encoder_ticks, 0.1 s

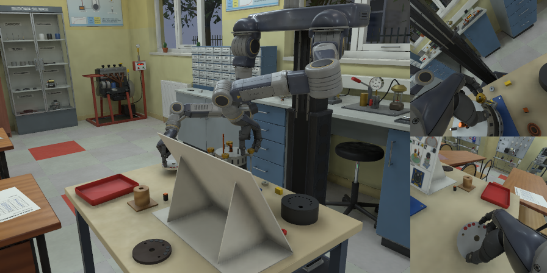R joints -7 10 35 84 34 -75 -35, 474 -226 866, -7 38 -92, 98 18 0, 54, tips 15 1 125, 16 93 126, 7 45 63, -10 43 56, -22 41 51. L joints 31 75 -99 82 107 -97 -120, 367 125 983, 1 0 -100, 99 12 1, 41, tips 15 -14 124, 23 -70 125, 6 -70 125, -10 -40 64, -21 -39 59. Torso joints 700. Base. Camera 1138 953 1360, -55 -79 -28, -81 58 -3
1971,2163,2450,3000,2433,1191,1646,54,15,1,125,16,93,126,7,45,63,-10,43,56,-22,41,51,2397,2898,916,2985,3268,941,681,41,15,-14,124,23,-70,125,6,-70,125,-10,-40,64,-21,-39,59,700,0,0,2048

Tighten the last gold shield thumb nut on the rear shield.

1971,2158,2450,3009,2436,1187,1648,39,16,28,124,17,65,125,7,45,63,-11,43,57,-21,41,51,2498,2872,932,3038,3278,1033,865,39,16,-19,125,23,-71,125,6,-70,125,-10,-40,65,-21,-39,59,699,0,0,2048
